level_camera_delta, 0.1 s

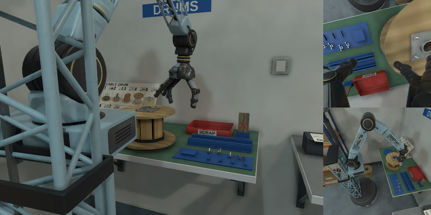R 87 186 1078, -6 100 4, -78 -7 62, 100, tips 0 -67 176, 30 124 157, 0 56 178, -30 125 157. Base. Camera 1231, 0 20 98, 100 1 0

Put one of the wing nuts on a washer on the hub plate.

R533506475500492500482t500508500i500499500m500488500r500500500 B500500500
